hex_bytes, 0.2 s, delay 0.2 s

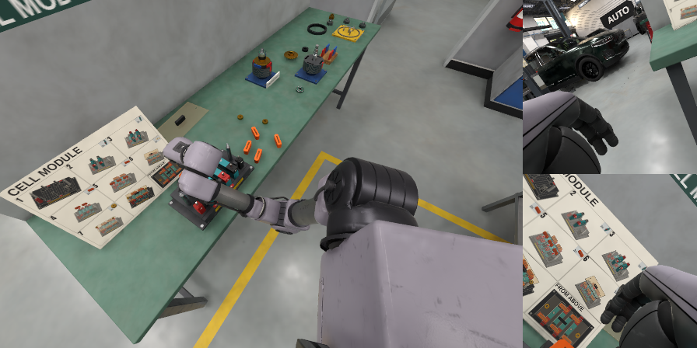R -269 546 373, -18 94 27, -82 -30 49, 33, tips 15 23 124, 23 71 126, 5 71 125, -11 40 65, -27 38 58. L -121 730 -325, -27 94 19, 95 29 -9, 42, tips 15 -18 124, 23 -75 125, 5 -75 125, -13 -76 122, -34 -76 109. Base. Camera 1527, 0 86 52, 100 0 0

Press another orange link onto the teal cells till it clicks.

7FE81A7B576C892828A7C800800800800800800800800800800800800800800800800800800800800800900800800800800800800800800800800800800800800800800800800
